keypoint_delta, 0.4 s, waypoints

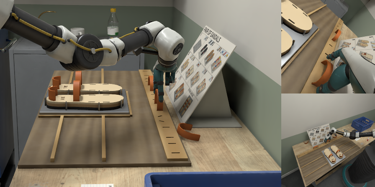R 76 458 1530, 1 100 0, -8 0 100, 87, tips 15 -4 125, 23 96 127, 6 99 125, -9 40 66, -21 39 59. Base. Camera 525, 1 29 96, 100 -3 0

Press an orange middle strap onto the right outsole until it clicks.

R500515500501500495500500504t500498499i500504498m500501500r500500500l500500500 B500500500
